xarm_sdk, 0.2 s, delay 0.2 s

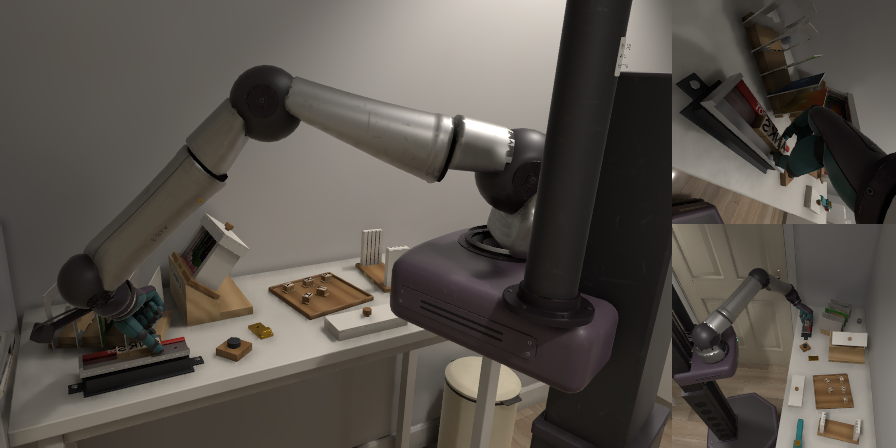R 544 309 59, -14 -49 -86, 95 -31 3, 8, tips 15 31 124, 15 64 125, 7 45 62, -11 43 56, -22 42 51. Base. Camera -237 653 533, 67 -68 -29, -70 -71 4
arm.set_servo_cartesian([543.6, 309.0, 59.0, 178.1, 30.8, 70.8])
arm.set_gripper_position(74)
arm.move_thumb(14.5, 31.2, 123.8)
arm.move_index(15.1, 64.0, 125.3)
arm.move_middle(6.9, 45.1, 62.3)
arm.move_ring(-10.5, 42.6, 56.0)
arm.move_little(-22.0, 41.7, 51.1)
base.move(0.0, 0.0, 0.0)

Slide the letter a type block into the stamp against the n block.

arm.set_servo_cartesian([543.5, 308.8, 58.3, 178.1, 30.8, 70.8])
arm.set_gripper_position(179)
arm.move_thumb(15.0, 21.8, 124.2)
arm.move_index(15.2, 71.1, 125.3)
arm.move_middle(6.9, 43.6, 68.3)
arm.move_ring(-10.5, 42.1, 59.5)
arm.move_little(-21.0, 39.2, 53.6)
base.move(0.1, 0.0, 0.0)
